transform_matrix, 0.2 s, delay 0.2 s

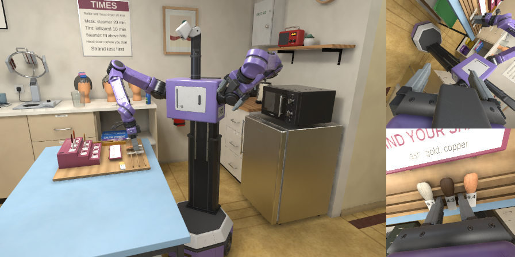R 398 -206 41, -12 13 -98, -75 -67 0, 37. L 450 324 357, -39 -58 -72, -19 -71 67, 94. Base. Camera 1437 611 516, -88 -40 -27, -41 91 1
right matrix: 0.656 -0.745 -0.120 0.398 -0.734 -0.667 0.129 -0.206 -0.176 0.004 -0.984 0.041; gripper: 0.037
left matrix: 0.901 -0.193 -0.388 0.450 -0.400 -0.713 -0.576 0.324 -0.166 0.674 -0.720 0.357; gripper: 0.094
base: 0.000 0.000 0.000

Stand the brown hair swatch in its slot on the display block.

right matrix: 0.656 -0.746 -0.118 0.397 -0.734 -0.666 0.129 -0.206 -0.175 0.002 -0.985 0.039
left matrix: 0.901 -0.193 -0.388 0.450 -0.400 -0.713 -0.576 0.324 -0.166 0.675 -0.719 0.357
